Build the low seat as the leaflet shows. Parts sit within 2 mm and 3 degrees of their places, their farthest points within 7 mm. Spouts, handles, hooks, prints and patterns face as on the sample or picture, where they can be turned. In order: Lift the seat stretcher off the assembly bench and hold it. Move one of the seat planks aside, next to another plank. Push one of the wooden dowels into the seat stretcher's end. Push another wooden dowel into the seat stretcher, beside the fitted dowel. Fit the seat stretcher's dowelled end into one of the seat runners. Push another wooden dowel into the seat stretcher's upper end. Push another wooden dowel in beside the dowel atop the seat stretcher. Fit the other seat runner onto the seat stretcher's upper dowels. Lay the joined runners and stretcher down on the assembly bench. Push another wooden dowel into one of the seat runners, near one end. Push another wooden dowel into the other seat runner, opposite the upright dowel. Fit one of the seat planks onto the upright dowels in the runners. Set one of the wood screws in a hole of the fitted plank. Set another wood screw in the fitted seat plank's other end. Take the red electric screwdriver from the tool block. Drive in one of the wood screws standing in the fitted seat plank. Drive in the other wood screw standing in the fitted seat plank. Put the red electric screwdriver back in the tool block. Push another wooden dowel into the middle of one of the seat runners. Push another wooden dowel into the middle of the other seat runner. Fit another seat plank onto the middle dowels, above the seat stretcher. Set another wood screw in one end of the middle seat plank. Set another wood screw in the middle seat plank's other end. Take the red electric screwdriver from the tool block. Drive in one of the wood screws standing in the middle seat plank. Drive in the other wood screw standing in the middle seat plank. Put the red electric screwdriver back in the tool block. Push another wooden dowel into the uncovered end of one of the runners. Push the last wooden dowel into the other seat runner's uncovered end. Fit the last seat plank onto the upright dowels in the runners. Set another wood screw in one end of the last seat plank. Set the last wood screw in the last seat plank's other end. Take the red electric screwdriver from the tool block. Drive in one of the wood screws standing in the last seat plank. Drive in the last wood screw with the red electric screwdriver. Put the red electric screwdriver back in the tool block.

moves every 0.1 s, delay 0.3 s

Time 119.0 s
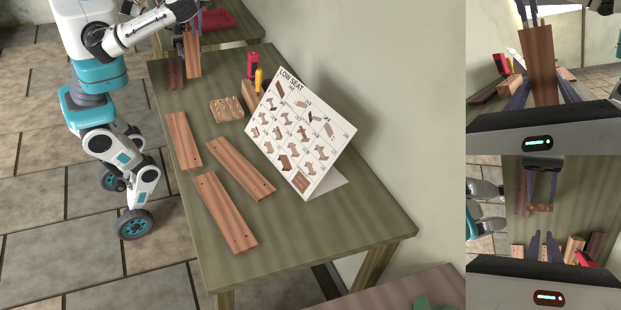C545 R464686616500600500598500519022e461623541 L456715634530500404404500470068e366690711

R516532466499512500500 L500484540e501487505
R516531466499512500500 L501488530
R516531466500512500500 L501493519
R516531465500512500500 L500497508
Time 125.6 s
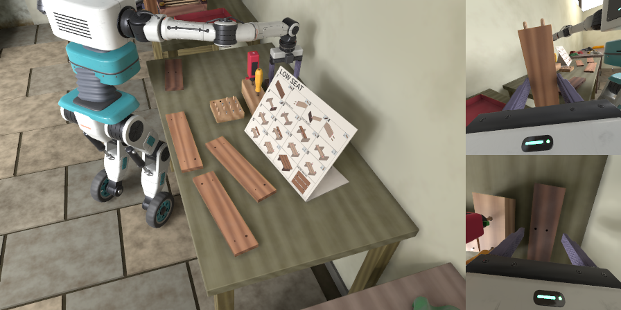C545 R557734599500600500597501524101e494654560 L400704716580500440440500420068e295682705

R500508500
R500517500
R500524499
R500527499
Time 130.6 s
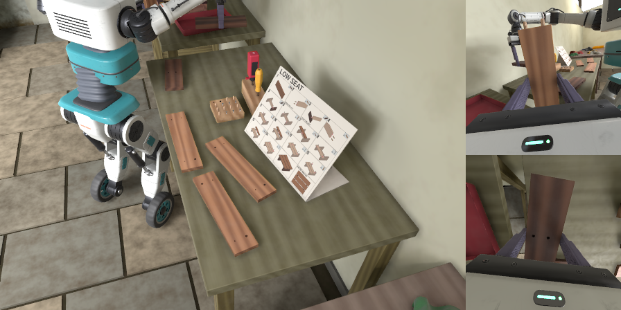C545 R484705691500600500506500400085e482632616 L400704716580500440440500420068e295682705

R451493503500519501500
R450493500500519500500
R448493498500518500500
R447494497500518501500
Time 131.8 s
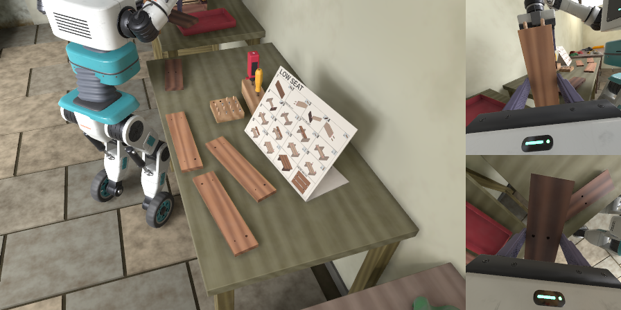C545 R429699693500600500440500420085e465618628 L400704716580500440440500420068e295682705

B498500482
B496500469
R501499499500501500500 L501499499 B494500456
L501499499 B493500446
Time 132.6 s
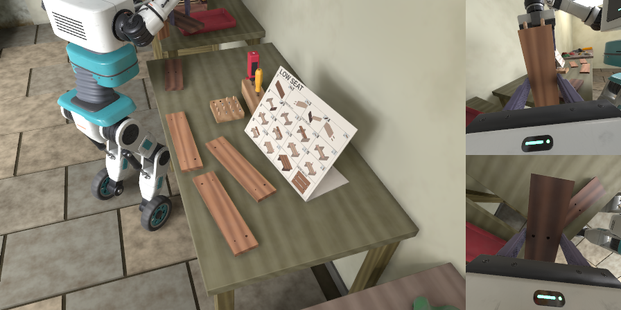C545 R440699681499600500429500430085e467618612 L414704707571500430430500429068e309682711

B491500426
B491501430
B492501436
B493500444
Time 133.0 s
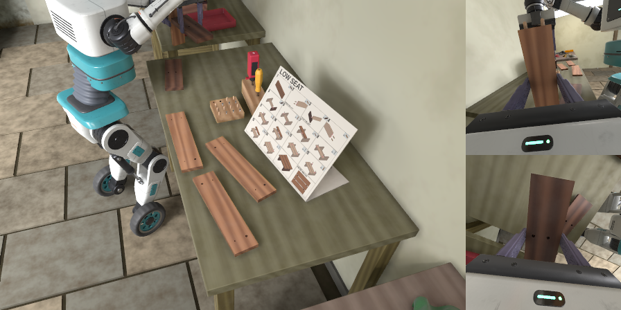C545 R453699661499600500417500445085e466618584 L433704692557500418418500443068e334682716

B494500453
B495500464
R499499501 L499499501 B497500476
B499500489
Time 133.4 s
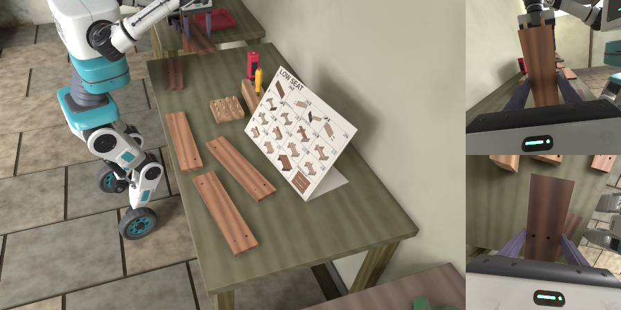C545 R463699635500600501406500465085e460618560 L451704669536500407407500464068e356682715

R500499502 L499500502
hold
hold
R499499499
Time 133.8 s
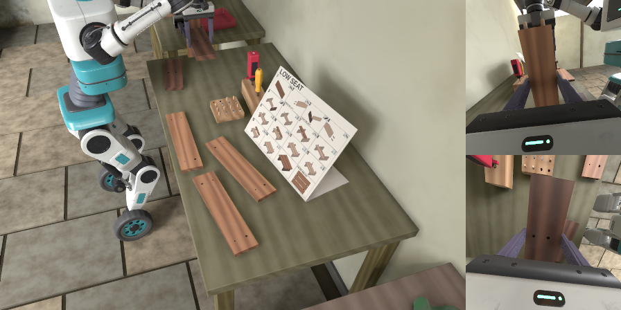C545 R465699625500600501404500473085e456618551 L456704660529500404404500471068e365682714

hold
hold
R500488500 L500499500497500508500
R499475500 L500499500494500518500
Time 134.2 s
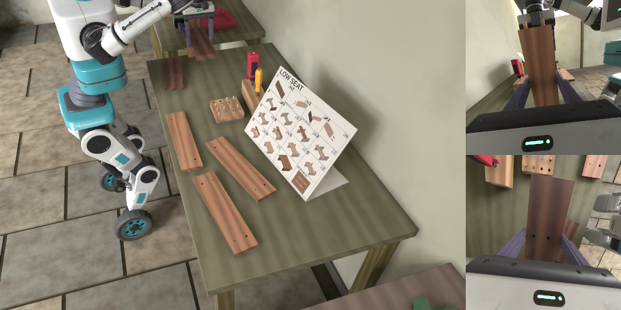C545 R465699626500600500404500473085e456618552 L455704661529500404404500471068e365682714

R499462501 L499499500491500528500
R500453501500499500500 L499499500489500536500
R499450502 L500500500488500539500
R499456501 L500500500488500539500e504490502
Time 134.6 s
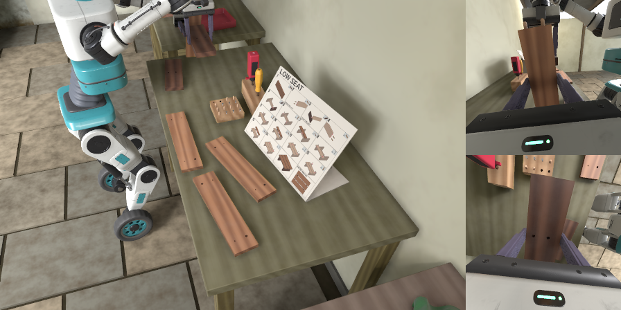C545 R465694625500600501404500473085e455616551 L455704661529500404405486471068e365682714

R499476501 L500499500488500539500
R499499501 L500499500488500539500
R500524501500499500500 L500500500488500540500
R501542501 L500499500488500540500
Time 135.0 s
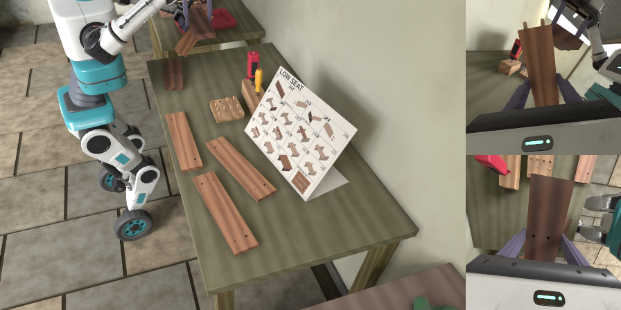C545 R465674626500600501404500472085e451610552 L455704661529500404429433479068e366679715

R500550500 L500500500488500539500
R500550500 L500499500488500539500e505490501
R499549501 L500499500487500539500
R499549500 L500499500488500539500
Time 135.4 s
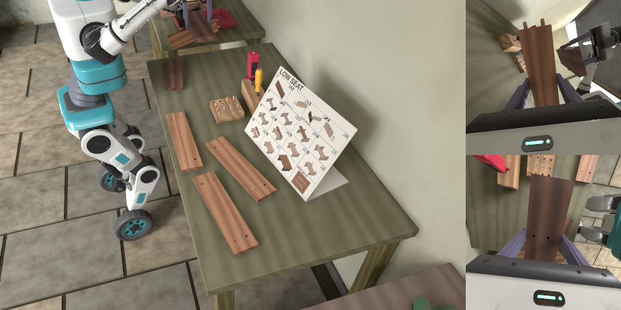C545 R465680627500600501404500471085e453613552 L455704661529500404474404492068e367675715

R499549500 L500500500488501540500
R499549500 L500499499488501540500
R500550501500499500500 L500499499488500539500
R500550501 L499499500487500539500e504490499
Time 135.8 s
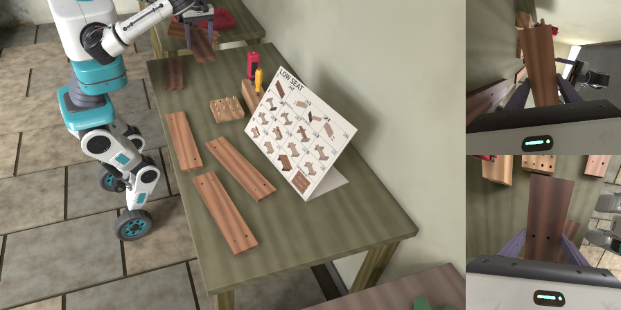C545 R465703627499600501404500471085e457621553 L455704661530500404534406511068e368672716

R499549501 L499500500487500540500
R499546500 L500499500489500538500
R500537500 L500499500492500529500
R500526500 L500499500494500518500
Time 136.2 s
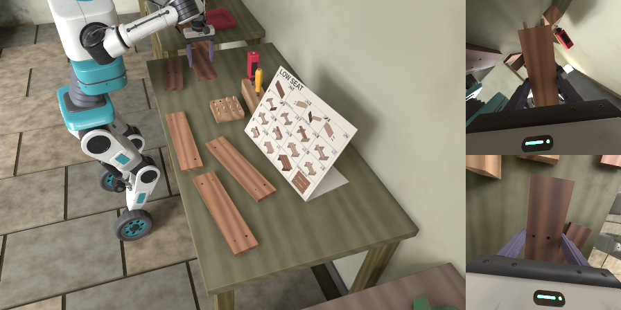C545 R465725627499600500405499470085e461632558 L455704661529500404580446524068e370669715

R500519500 L499499499497500508500
R500514500
R500507500 L500499500
R500501500
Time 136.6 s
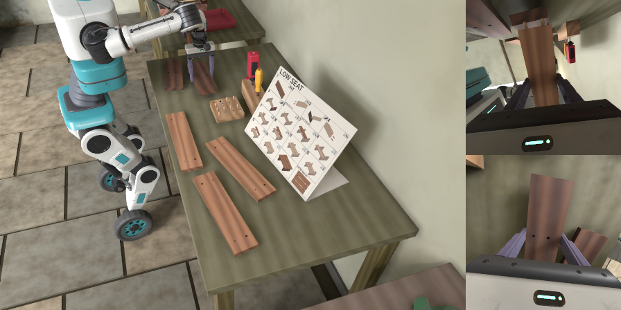C545 R465744627499600500405499470085e462641561 L455704661529500404595495529068e371666715

L500500500499500500500
hold
hold
R500501500500500500516
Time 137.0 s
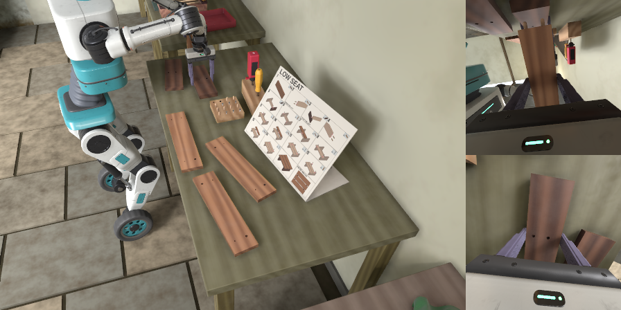C545 R465749627500600500405500470085e462643562 L455704661529500404596499529068e371666715

hold
L500499500
hold
R500498499
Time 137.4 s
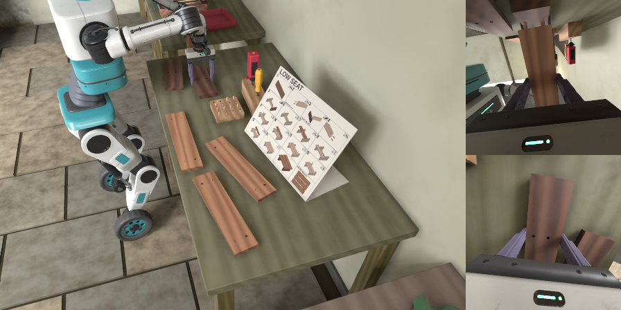C545 R465749627500600500405500470085e462643562 L455704661529500404596500529068e371667715

R499490499
R500481500500499500500
R500478498499496499500
R499480494498492499500
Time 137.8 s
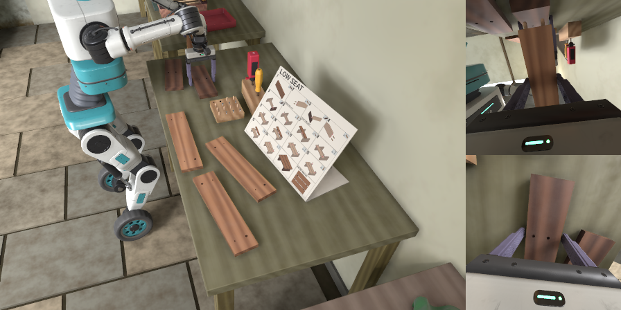C545 R465749627500600500405500470101e462643562 L455704661529500404596500529068e371666715

R499486493498487498500
R500494493498483498500e498492499
R500498492497482498500
R500499491497482497500
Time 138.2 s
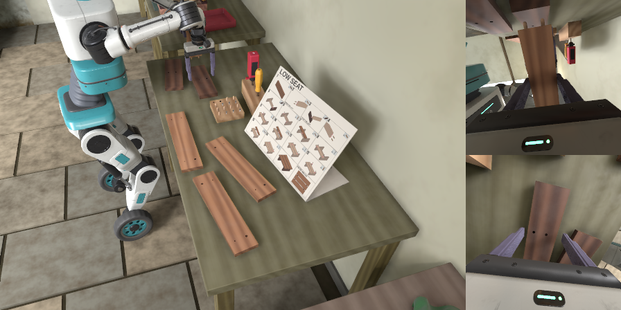C545 R464740626501600499408501462101e462638560 L455704661530500404596500530068e371666715

R500499491497481497500
R500499491497481497500
R500499491497482497500
R500499491497482497500
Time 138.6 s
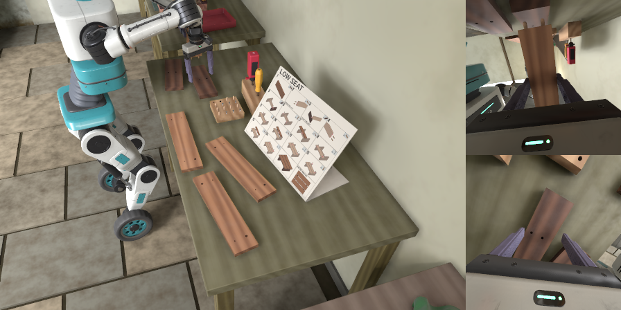C545 R464739622506600496422502438101e461635559 L455704661530500404596500530068e371667715

R500499491496482497500
R500499491497482498500
R500499492498481497500
R501498492499481496500
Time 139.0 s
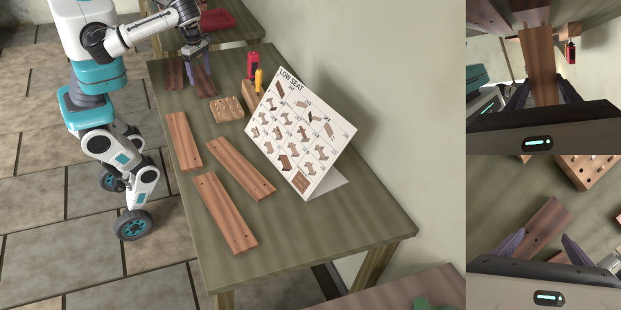C545 R464739618512599494443502418101e461633558 L455704661530500404596500530068e371667715

R500498493499482496500
R500499494500482496500 L500500498
R500499493500482496500 L503500491
R500499493500482496500e504503484 L506500481
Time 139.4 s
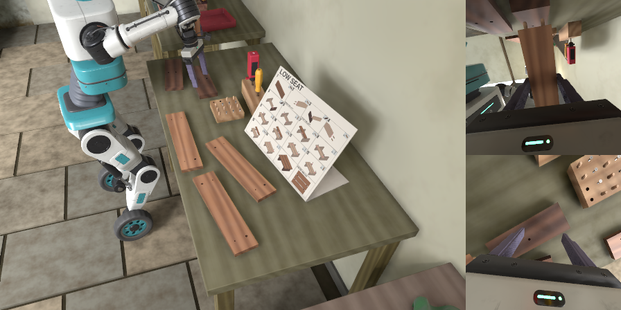C545 R465738614519598495469502405101e461631556 L455704661529500404596500529068e371667715

R500499493500482496500e505505482 L510500470
R500499493500481496500e503502484 L513500462
R500499493500481496500e504505481 L513501458
R499499493500482496500e504507480 L513501458
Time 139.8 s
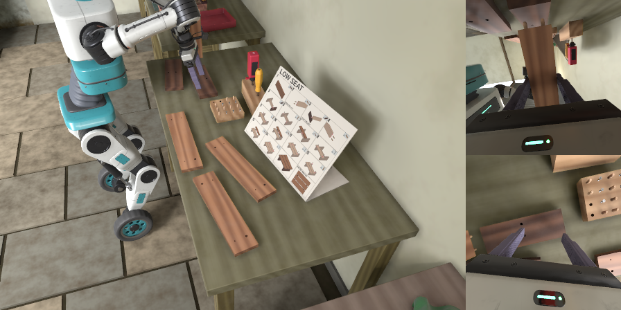C545 R465738612525597502496503400101e462630551 L457705655529500404596500529068e372667715

R499499493500482496500 L514502459
R499499494500482496500e502504481 L512504462
R499499494500482496500e503509477 L509506472
R499499493501482497500e503515471 L506507483
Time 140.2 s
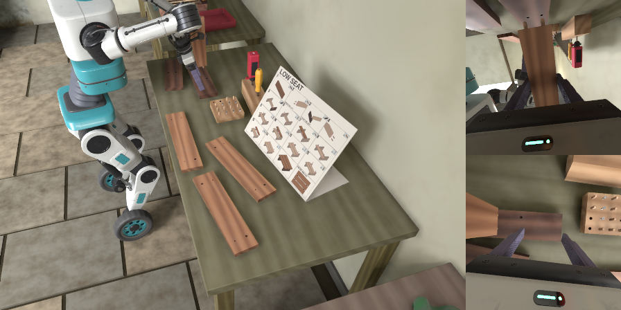C545 R464737608530595510525502403101e463632542 L463705637529500404596500529068e378668711

R499498494502482497500e501513469 L503504492
R499499494503481497500e498510469
R498499494503481498500e496513467
R498499494503482498500e495515466
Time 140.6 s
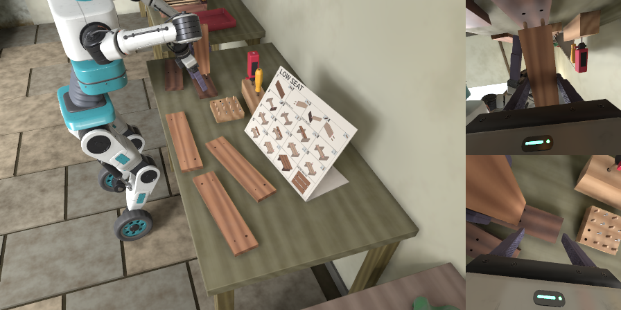C545 R464736606531593519551501414101e464636532 L467708626529500404596500529068e383671707

R498499494503482498500e493517466
R497498494504481498500e490514466
R497498494504481498500e489509468
R497498494503482498500e489511471
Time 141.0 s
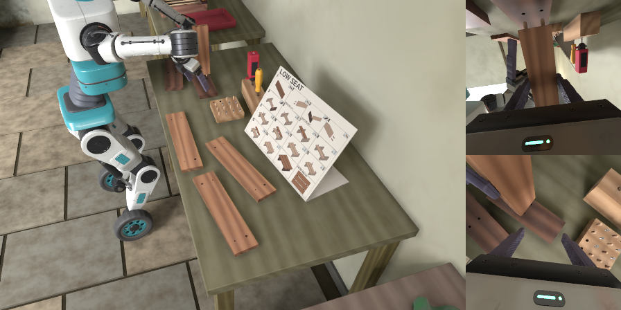C545 R463736603527591532573502432101e463642518 L467708626530500404596500530068e384671707

R497499494503482497500e487513471
R497500493503481497500e486512473 Le501498500
R497498493503481498500
R498498493503482498500 L500499500500500500500
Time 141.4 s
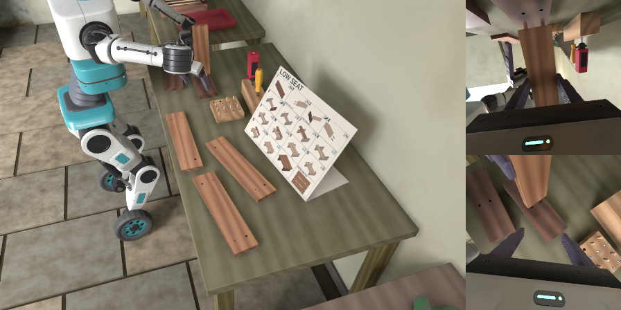C545 R462735601520588542588502453101e458647504 L467708626530500404596500530068e384670706

R498499495503487498500e490506486
R499499498502492499500e493509489
hold
R500500499500498500500
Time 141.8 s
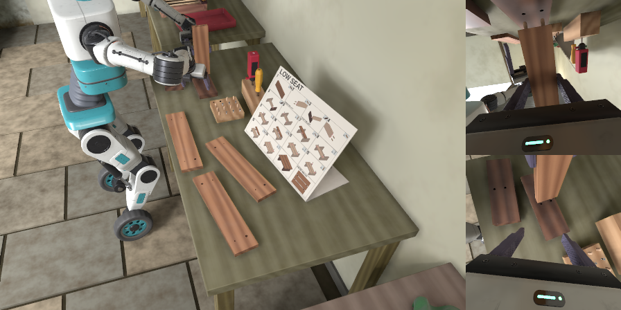C545 R461735597509585551598500481101e452650493 L467708626530500404596500530068e384670706

hold
hold
L500499500
hold
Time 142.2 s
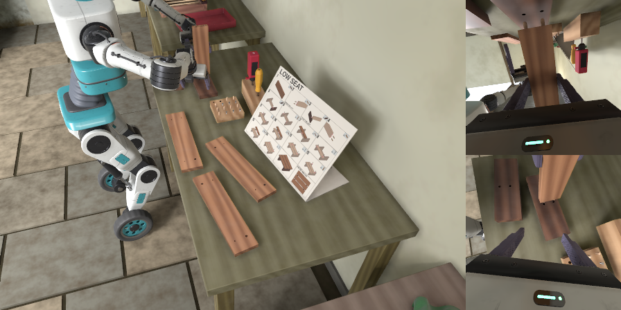C545 R461734597507585553599500487101e450652491 L467708626530500404596500530068e384670706

hold
L500505499500502500500
L500509497501503500500
L501510497
L500508499
L500507500
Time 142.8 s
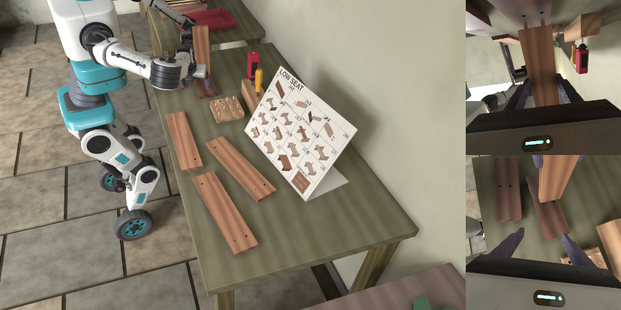C545 R461734597507585553599500487101e450652491 L467709626529500404596500529068e385670706

L500508500
hold
L500509499
hold
